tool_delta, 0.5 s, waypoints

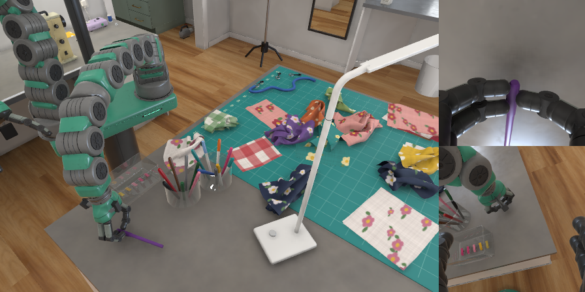R -529 544 589, 62 66 -43, -72 27 -64, 126, tips 0 -75 146, 12 74 147, -12 74 147. L -297 794 494, 18 98 -12, 30 6 95, 5, tips 0 12 129, 12 -10 130, -12 -9 131. Camera 827, -1 67 74, 100 1 0

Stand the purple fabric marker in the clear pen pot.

R500500500 L435569337538530456495t500497498i500503499m500503498
